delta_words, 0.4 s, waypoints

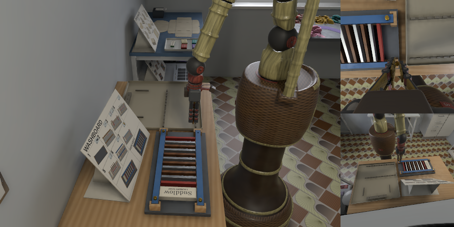R 102 830 1109, 0 100 1, 5 -1 100, 11. Base. Camera 950, -1 59 81, 100 1 0

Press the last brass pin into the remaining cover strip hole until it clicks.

R right 25 down 24 near 27 tipnear 1 close 11 B500500500
